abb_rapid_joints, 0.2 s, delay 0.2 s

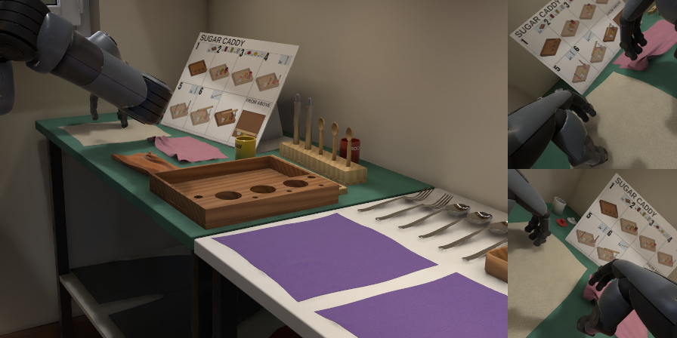R joints 54 23 -64 99 21 -94 85, 577 42 866, 1 -1 -100, 98 -18 1, 59, tips 16 9 124, 27 84 125, 6 85 125, -16 85 121. L joints 56 70 -69 104 67 -43 25, 628 223 844, -4 3 -100, -88 47 5, 59, tips 16 -9 124, 27 -85 125, 6 -85 125, -16 -85 121. Torso joints 602. Base. Camera -591 -1310 1264, 74 61 -29, 64 -77 2
T_ROB_R: MoveAbsJ [54.0,22.7,-63.7,98.8,20.9,-94.4,84.6], vmax, fine, tool0;
T_ROB_R: g_MoveTo 58.7;
T_ROB_R: Set_thumb [16.3,9.3,123.6];
T_ROB_R: Set_index [27.0,84.4,124.8];
T_ROB_R: Set_middle [5.6,84.6,124.6];
T_ROB_R: Set_ring [-16.0,84.9,121.3];
T_ROB_L: MoveAbsJ [56.0,70.4,-69.3,103.6,66.6,-43.1,25.1], vmax, fine, tool0;
T_ROB_L: g_MoveTo 58.7;
T_ROB_L: Set_thumb [16.3,-9.3,123.9];
T_ROB_L: Set_index [27.0,-84.6,124.9];
T_ROB_L: Set_middle [5.6,-84.6,124.5];
T_ROB_L: Set_ring [-16.0,-84.8,121.1];
Set_torso [601.6];
Set_base [0.0,0.0,0.0];

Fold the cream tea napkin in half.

T_ROB_R: MoveAbsJ [58.2,13.4,-65.9,86.2,20.5,-90.7,85.5], vmax, fine, tool0;
T_ROB_R: g_MoveTo 73.4;
T_ROB_R: Set_thumb [17.2,-0.3,123.7];
T_ROB_R: Set_index [28.2,93.1,124.8];
T_ROB_R: Set_middle [5.6,93.1,124.6];
T_ROB_R: Set_ring [-17.2,93.4,121.4];
T_ROB_L: MoveAbsJ [56.7,71.8,-69.5,97.8,74.2,-39.0,15.7], vmax, fine, tool0;
T_ROB_L: g_MoveTo 74.4;
T_ROB_L: Set_thumb [17.3,0.3,123.9];
T_ROB_L: Set_index [28.2,-93.1,124.9];
T_ROB_L: Set_middle [5.6,-94.1,124.5];
T_ROB_L: Set_ring [-17.2,-93.4,121.1];
Set_torso [600.8];
